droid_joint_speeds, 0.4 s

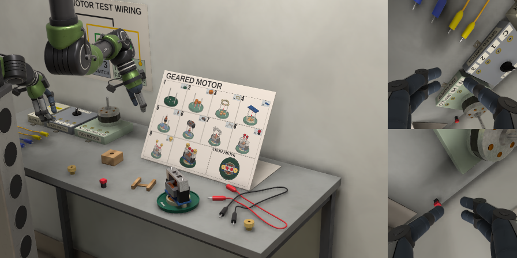R joints 0 -7 94 -25 -95 -31, 461 -276 117, 44 -4 -90, 73 60 33, 24, tips 0 -21 145, 12 20 147, -12 20 147. L joints -48 -19 97 -53 -44 -92, 369 8 103, 27 -21 -94, 96 13 25, 33, tips 0 26 145, 12 -25 147, -12 -25 147. Torso joints 832. Base. Camera -1393 -929 855, 89 23 -39, 23 -97 -4

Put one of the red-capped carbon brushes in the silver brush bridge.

[0.13, 0.42, -0.78, -0.35, 0.31, -0.73, 0.81, 0.000, 0.000, 0.000, 0.000, 0.000, 0.000, 0.000, 0.000, 0.000, 0.00, 0.00, 0.00, 0.00, 0.00, 0.00, 0.73, 0.000, 0.000, 0.000, 0.000, 0.000, 0.000, 0.000, 0.000, 0.000, 0.000, 0.000, 0.000, 0.000]
